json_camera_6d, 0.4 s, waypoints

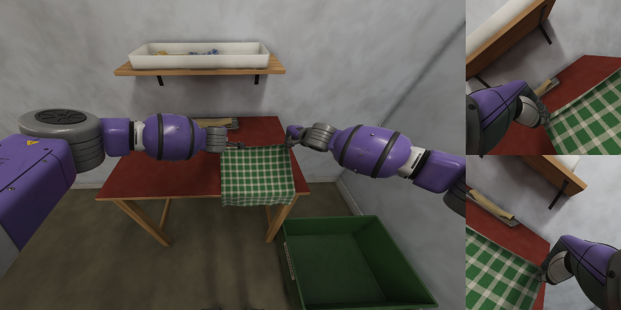R 233 -44 669, -1 50 87, -3 -87 50, 0, tips 14 39 125, 18 50 125, 4 49 126, -12 47 122. L -44 -38 663, -1 49 87, 3 87 -49, 0, tips 15 -44 124, 22 -51 125, 4 -51 126, -13 -47 122. Base. Head 0 46. Camera 581, 0 -70 -72
{"right": {"position": [0.233, -0.044, 0.669], "rotation": [-1.000, 0.022, -0.022, -0.030, -0.867, 0.497], "gripper": 0.000, "thumb": [0.014, 0.039, 0.125], "index": [0.018, 0.050, 0.125], "middle": [0.004, 0.049, 0.126], "ring": [-0.012, 0.047, 0.122]}, "left": {"position": [-0.044, -0.038, 0.663], "rotation": [1.000, -0.017, 0.023, 0.026, 0.869, -0.495], "gripper": 0.000, "thumb": [0.015, -0.044, 0.124], "index": [0.022, -0.051, 0.125], "middle": [0.004, -0.051, 0.126], "ring": [-0.013, -0.047, 0.122]}, "base": [0.000, 0.000, 0.000], "head": [-0.001, 0.798]}

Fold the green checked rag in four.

{"right": {"position": [0.233, -0.053, 0.733], "rotation": [-0.999, 0.025, -0.021, -0.031, -0.916, 0.399], "gripper": 0.000, "thumb": [0.018, 0.064, 0.115], "index": [0.019, 0.036, 0.120], "middle": [0.005, 0.041, 0.122], "ring": [-0.012, 0.047, 0.122]}, "left": {"position": [-0.045, -0.046, 0.728], "rotation": [1.000, -0.017, 0.021, 0.024, 0.916, -0.401], "gripper": 0.000, "thumb": [0.017, -0.066, 0.115], "index": [0.020, -0.039, 0.121], "middle": [0.005, -0.043, 0.122], "ring": [-0.013, -0.048, 0.122]}, "base": [0.000, 0.000, 0.000], "head": [-0.001, 0.798]}
